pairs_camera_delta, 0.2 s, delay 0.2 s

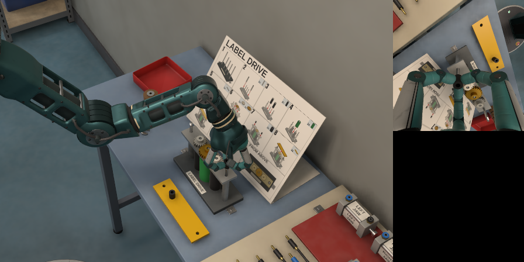R 79 90 1410, 0 67 74, -87 -36 33, 12, tips 0 -15 136, 12 7 136, -13 7 136. Base. Camera 1263, 1 -68 -74

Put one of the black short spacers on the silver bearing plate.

position x=+0 y=+6 z=+5 rotation rx=+0.0 ry=+0.0 rz=-0.1 grip=-12 thumb thumb_x=+0 thumb_y=+5 thumb_z=-3 index index_x=-8 index_y=-4 index_z=-5 middle middle_x=+8 middle_y=-5 middle_z=-5 | base forward=+0 left=+0 turn_left=+0.0
